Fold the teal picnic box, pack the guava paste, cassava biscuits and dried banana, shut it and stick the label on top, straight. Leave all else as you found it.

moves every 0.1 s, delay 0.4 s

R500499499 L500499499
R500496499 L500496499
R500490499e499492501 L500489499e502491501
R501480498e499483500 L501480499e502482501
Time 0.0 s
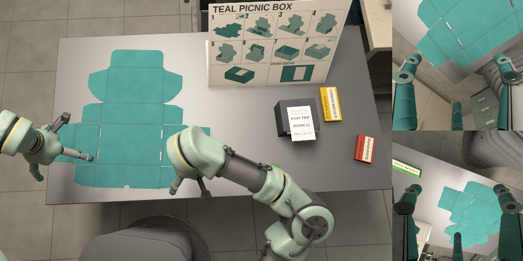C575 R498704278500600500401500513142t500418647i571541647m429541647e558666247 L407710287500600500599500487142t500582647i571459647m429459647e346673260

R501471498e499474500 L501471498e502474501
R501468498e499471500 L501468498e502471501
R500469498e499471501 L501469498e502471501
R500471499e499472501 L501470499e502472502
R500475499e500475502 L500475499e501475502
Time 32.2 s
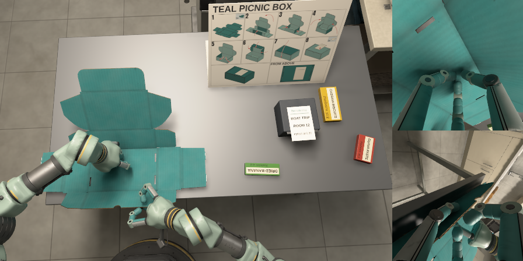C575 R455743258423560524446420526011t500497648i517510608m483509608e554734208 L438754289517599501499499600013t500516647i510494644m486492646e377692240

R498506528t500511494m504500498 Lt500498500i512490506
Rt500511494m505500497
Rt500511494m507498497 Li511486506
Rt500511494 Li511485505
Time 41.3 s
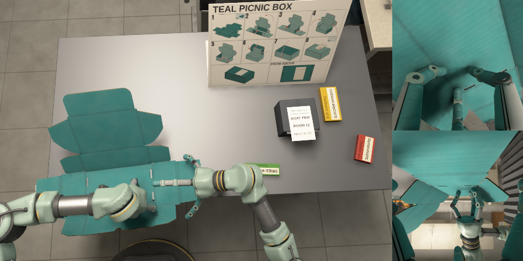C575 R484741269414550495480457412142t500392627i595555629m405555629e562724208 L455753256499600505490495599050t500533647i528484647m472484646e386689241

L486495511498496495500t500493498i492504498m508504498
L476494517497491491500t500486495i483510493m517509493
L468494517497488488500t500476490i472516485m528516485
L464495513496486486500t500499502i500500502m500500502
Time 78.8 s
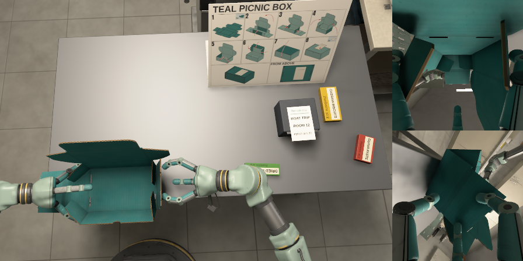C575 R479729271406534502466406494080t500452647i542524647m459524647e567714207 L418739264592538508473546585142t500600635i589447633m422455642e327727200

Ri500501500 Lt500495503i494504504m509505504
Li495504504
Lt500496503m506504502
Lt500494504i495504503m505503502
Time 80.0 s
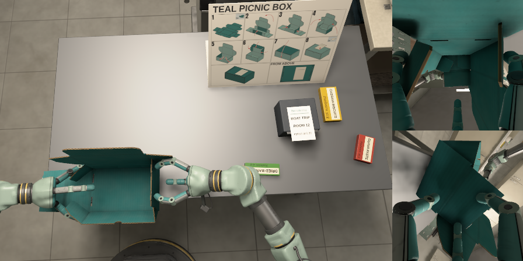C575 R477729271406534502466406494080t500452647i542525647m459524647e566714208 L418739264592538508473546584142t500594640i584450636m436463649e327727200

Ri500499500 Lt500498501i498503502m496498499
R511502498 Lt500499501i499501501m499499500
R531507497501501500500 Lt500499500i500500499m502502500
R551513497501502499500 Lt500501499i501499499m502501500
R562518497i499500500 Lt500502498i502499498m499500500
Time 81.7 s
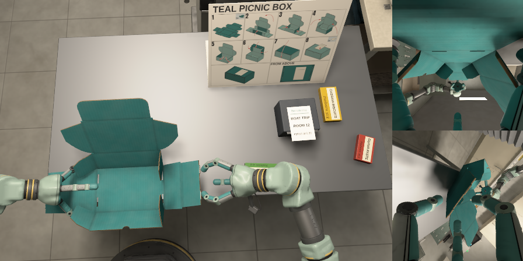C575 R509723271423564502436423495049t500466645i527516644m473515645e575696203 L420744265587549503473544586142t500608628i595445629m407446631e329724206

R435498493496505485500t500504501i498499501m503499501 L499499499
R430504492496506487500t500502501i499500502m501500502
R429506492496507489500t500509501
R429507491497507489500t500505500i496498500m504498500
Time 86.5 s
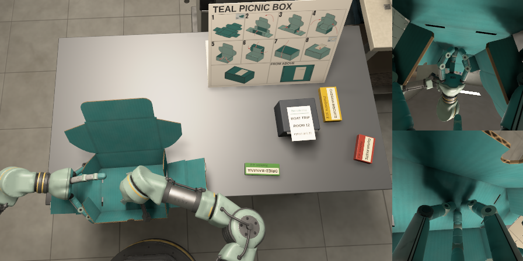C575 R450753266471596500405472515013t500488645i514508647m487508646e531703239 L430737268593538499477559577142t500608627i599447627m410448633e337726212

Rt500478507 Li493500505
hold
hold
L504507497504499505500
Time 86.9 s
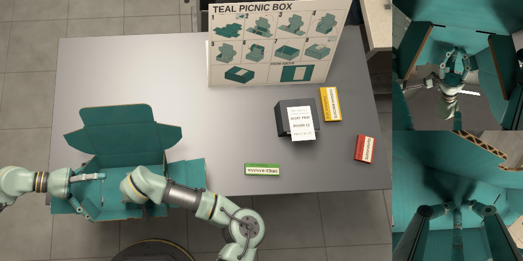C575 R450753266471596500405471515014t500487645i514508647m487508646e531703239 L429737268593537499477559577142t500606629i596447629m413450635e337726211

L507515493509499509500i495501503
Rt500478507 L510521491512499512500t501500500i499501501
L511522492512498512500t500501499i502502499m499500499
L511514496507499507500t500503498m497498498
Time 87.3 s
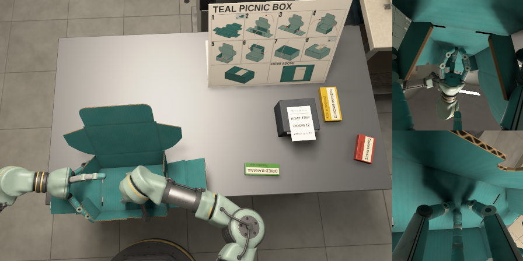C575 R449753266471596500405471515014t500486645i514508647m487508646e531703239 L429737268593538499477559578142t500606629i595446629m413450635e337726211

L511504499502499501500
L508495502497499495500m498499499
L505490504495499492500t500501499
L504485505493499491500i499498500
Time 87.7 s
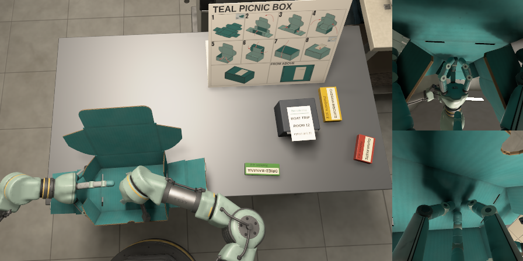C575 R449753266471596500405471515014t500486645i514508647m487508646e531703239 L432744266587549506469545584142t500608628i595447630m411449634e336726210

L503482505492499492500
L503480506492499493500
Rt500479506 L503480506492499494500i496496502m498499498
L504484504494499496500t500495503i491500506m504502502
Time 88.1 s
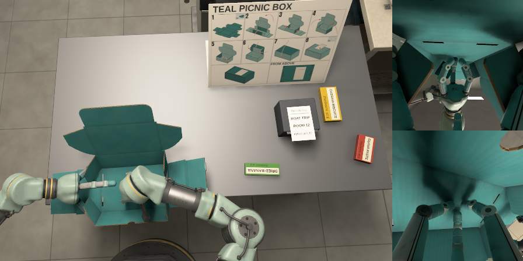C575 R449753266471596500405471515015t500485646i514508647m487508646e531703239 L433742267590542503473552581142t500609627i599449628m410448633e337728210

Rt500480506 Li490501507
L504494501t500496503i490503508
L504496501i493502506
Rt500482507
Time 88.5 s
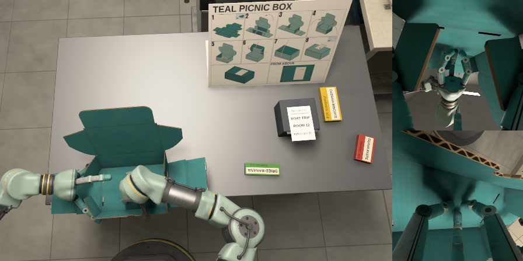C575 R450753266471596500405472515015t500484645i514508647m487508646e531703239 L433738268593538501475559577142t500609627i599446627m410448633e338727212

hold
hold
hold
Rt500482507
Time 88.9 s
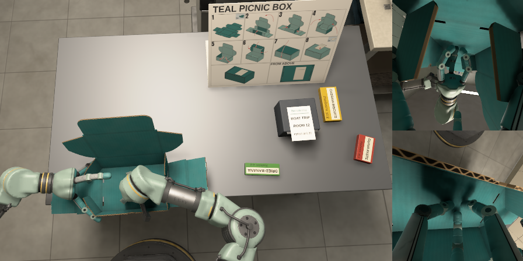C575 R450753266471596500405472515016t500484645i514508647m487508646e531703239 L433737269593537500476560576142t500607628i597448629m413450635e338727212

hold
Rt500483506
hold
hold
Rt500483506 Lt500499501m500500501
hold
Rt500483506 L503498501i492502506
hold
Rt500484506
L504498501i494502505
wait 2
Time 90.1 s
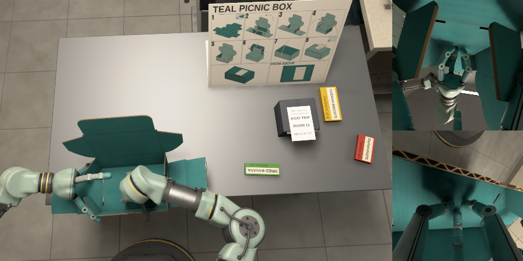C575 R450753266471596500405472515015t500485646i514508647m487508646e531703239 L433737269593537500476560576142t500607629i596448629m413450636e338727212

Lt499498501
Lt499498501
hold
Lt499499501
Lt499499501
Rt500485505 Lt499499501
Lt499499501
Lt499499501i494502505
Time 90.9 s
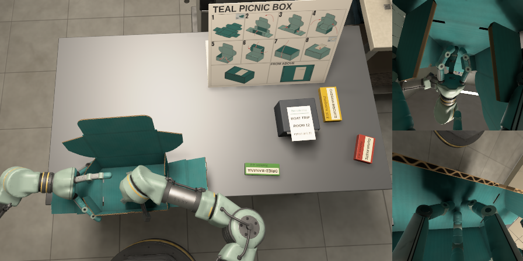C575 R450753266472596500405472515015t500485645i514508647m487508646e531703239 L433737269593537500476560576142t500606629i596449629m413450636e339727212

Lt499499501
L503498501t499499501
Lt499499501
Lt499499501
Lt499499501
Lt499499501
Lt499499501
Rt500484507 Lt499499501
Lt499499501
Lt499499501
Lt499499501
Lt499499501
L501498500t499499501
Lt499499501
Rt500484506 Lt499499500
L501498500t499499500
Lt499499500
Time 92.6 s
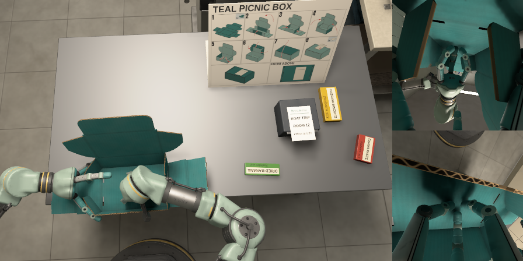C575 R450753266471596500405472515015t500486646i514508647m487508646e531703239 L433737269593537500476560576142t500606629i596449629m413450636e339727212

Lt499499500
Lt499500500i494503505
Lt499500501
Lt499500501
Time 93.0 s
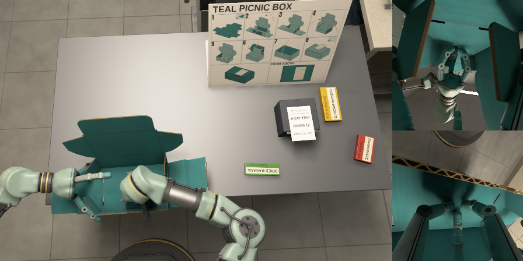C575 R450753266471596500405472515014t500486646i514508647m487508646e531703239 L433737269593537500476560576142t500606629i596449630m413450636e338727212

Lt499499501
Lt499499501i495502504
Lt499499501
Rt500483506 Lt499499500
R500509498 Lt499499500
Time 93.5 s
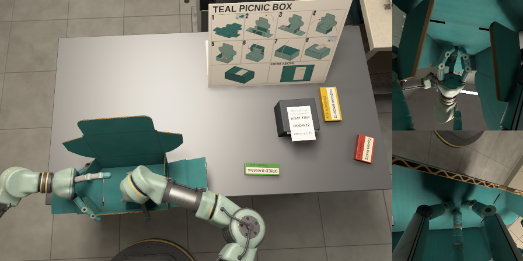C575 R450753266471596500405472515014t500486646i514508647m487508646e531703239 L433737269593537500476560576142t500606629i595449630m413450636e338727212

R502504499499499501500 Lt498499501
R504498500 Lt498499501i496501504
R506492501499498501500 Lt498499501
R508488501t500485505 Lt498496502i494503505m503502501
R507489500t500489503 Lt498496503
R504493499500499500500t500495501 Lt500495504i492502504m505503502
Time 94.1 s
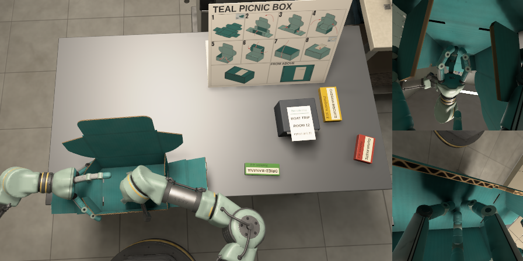C575 R450753266471596500405471514015t500485646i514508647m487508646e531703239 L433737269593537500476560576142t500606630i595450630m413450636e338727212

Rt500504499
Rt500511497 Lt500496503i495500503m503502502
Rt500512496 Lt500495504i495503503m504502503
R500498499 Li494503503
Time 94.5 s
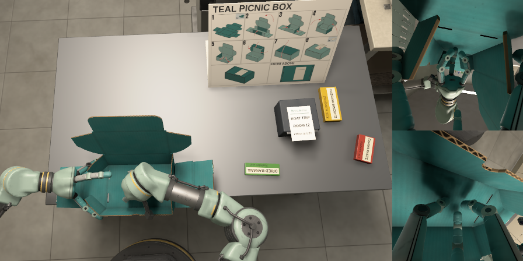C575 R452750267471596499405471513025t500470651i514508647m487508646e533701239 L433737269593537501475560576142t500602632i589452635m417452637e338727212

Lt500495504i494503503m504502503
Lt500499501i498500501m499499499
R500498498 Lt500497502i497501501m502501501
Li499501501m501501501
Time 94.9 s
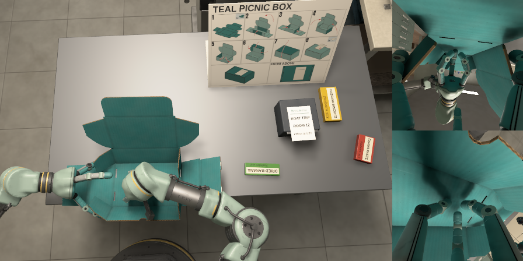C575 R452750267471596499405471513017t500481648i514508647m487508646e533701239 L433737269593537501475560576142t500598636i584453638m421454640e338727212

Lt500498501m500500501
Lt500500501i501500500
Lt500500501
Lt500499501
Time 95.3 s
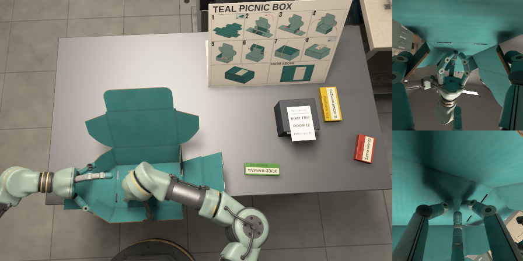C575 R452750267471596499405471513016t500483647i514508647m487508646e533701239 L433737269593537501475560576142t500595638i580454639m422455641e338727212

Lt500497501i499500501
hold
R501501499 L500499499t500499500i500500501
R501506499500501500500 L498500499t500505496i504498497m494497496
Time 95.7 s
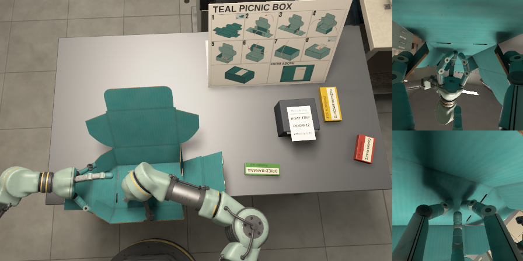C575 R452749267471596499405471513016t500483647i514508647m487508646e533701239 L433737269593537501475560576142t500595639i581454639m422455642e338727212

R502511499 L497501499t500508495i506496495m491495493
R502512499 L496502499t500515488i514492489m484491487
R501510499500501500500 L494505498502500503500i514492489m487492490
L490510496506501508500
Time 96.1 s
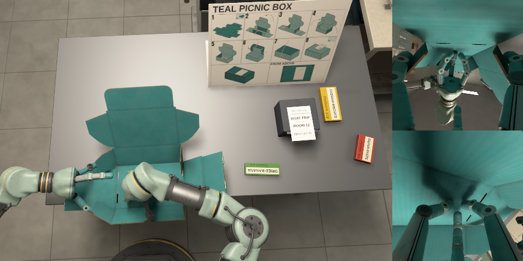C575 R452750267471596499405471513016t500484647i514508647m487508646e533701239 L433737269593537501475560576142t500593639i581453640m422455641e338727212

R500503499 L487515495510502513500t500502498i503498497
L484518494513502515500i499500500
R496502498 L482516494511502514500i498501502
R488502496t500496502 L478510494
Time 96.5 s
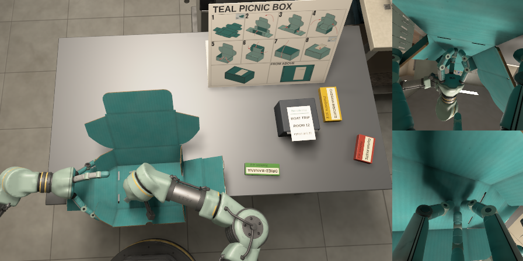C575 R452753267471596499405471514015t500485646i514508647m487508646e533703238 L431738269592538501475559577142t500608628i596445629m406446630e337727211

R481502494 L475504494
R476502493t500495503 L473501493
R475502492 L472499493501500500500
R474502492t500495503 L472499493
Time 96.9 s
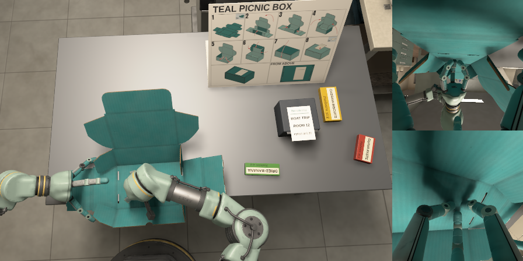C575 R452753267471596499405471514014t500486645i514508647m487508646e532703238 L426744268586551505468545584142t500608627i595445629m404445629e332723209

R474503492 L473499493
R474503492t500495503 L473499493
R475503492 L473499493
R475503492t500494502 L472499493
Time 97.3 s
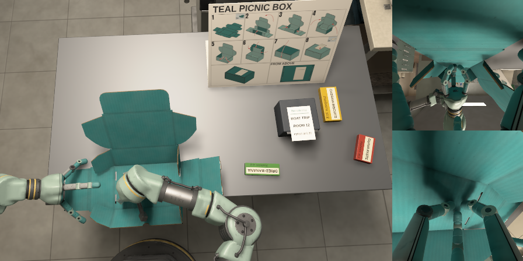C575 R445753266471596499405472514015t500485646i514508647m487508646e526703240 L417745266585553506468543584142t500608627i595445629m404445629e327722204

R479504492 L477499494
R485504494 L486499496
R494502496
R502498497
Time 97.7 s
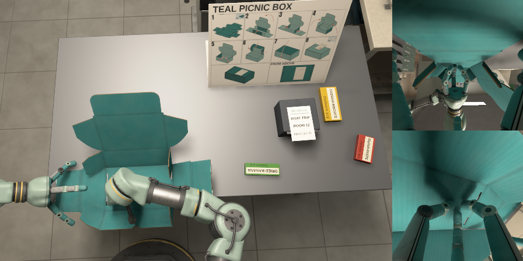C575 R438753264471596500405472514015t500485647i514508647m487508646e520704242 L408745264585553506468542585142t500608627i595445629m404445629e322720199

R508494498
R511490499
R511489499
Rt500501500
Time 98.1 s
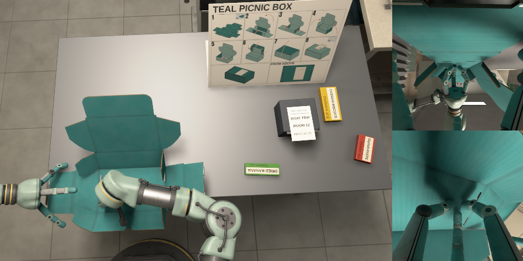C575 R433753263472596500405472514016t500484646i514508647m487508646e517704243 L403745263585553506468542585142t500608627i595445629m404445629e320719197

Rt500504499 L501498499
hold
Rt500503499
Rt500501499
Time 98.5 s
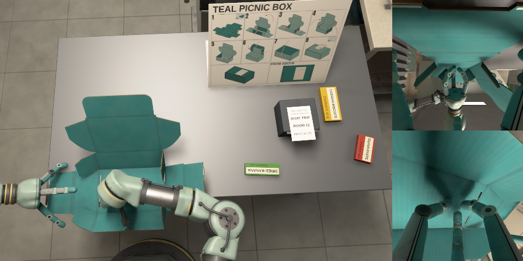C575 R436751263471596499405471514019t500480648i514508647m487508646e520703243 L403745263585553506468543585142t500608627i595445629m404445629e320719197

hold
hold
R502499499
hold
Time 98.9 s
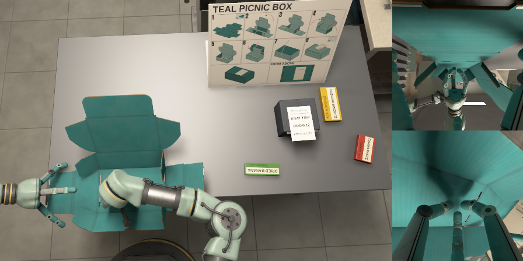C575 R436750263471596499405471514016t500484647i514508647m487508646e520702243 L403745263585553506468542585142t500608627i595445629m404445629e320719197

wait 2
R519499500500501501500 L505496499500500499500t500499501
R537500501500502501500 L508493499500501498500t500497503i497502503m504502504
R553500502 L512491499t500496503i497502502m503502502
R555501502500502502500 L514489499500501498500t500498501m502502502
R543506501500502501500 L514489499500501497500t500495503i494504505m506504505
R526511500 L512489500500501497500t500496504i496502502m504502502
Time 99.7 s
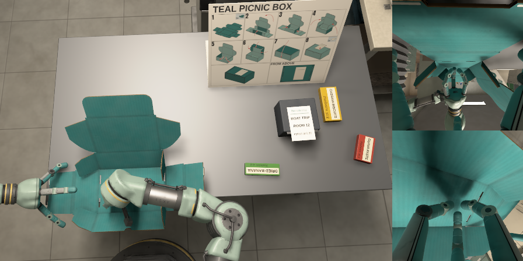C575 R441750263471596499405471515016t500484647i514508647m487508646e525703241 L404745263585552506468543585142t500608628i595445629m405445629e320719198

R512514500 L512490500500502496500i496502502
R504514499 L511490500t500497503i497501501m502501500
R502510499500500500500 L510493499t500495504i496502503m503502502
R500509500 L507495499t500495504i496503504m504503504
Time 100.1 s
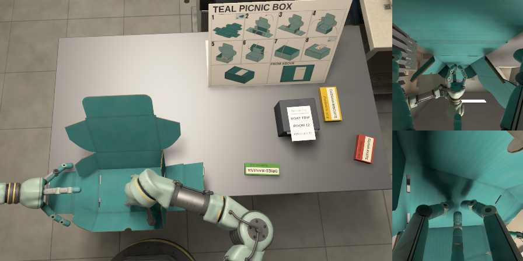C575 R455752264469595500406470517016t500484647i514508647m487508646e537704236 L408742263587550504471544585142t500602632i589449634m411449634e322720200

Rt500494504 L506497500t500496504i496503504m504503504
Rt500492505 L504497500t500496503i495503504m505503504
R498506500t500490506 L504497500t500499501i497502502m503502502
Rt500488507 L504497500t500494503i492504505m508504505
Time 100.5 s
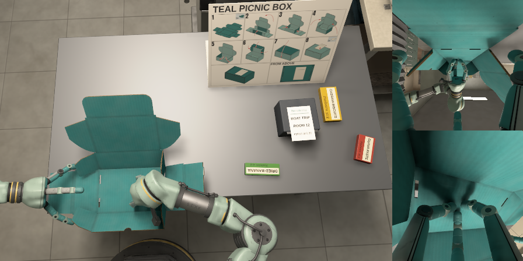C575 R457754264469595500406470517012t500490643i514508647m487508646e539705235 L412739263588548503473544585142t500597637i585451636m414450636e324720201

Rt500487507 L504497500t500499501i499501501m501500501
Rt500485507 L504497500t500495502i494503503m505503503
Rt500484507 L504497500t500491504i489506505m510506505
Rt500483507 L506497500m511506505
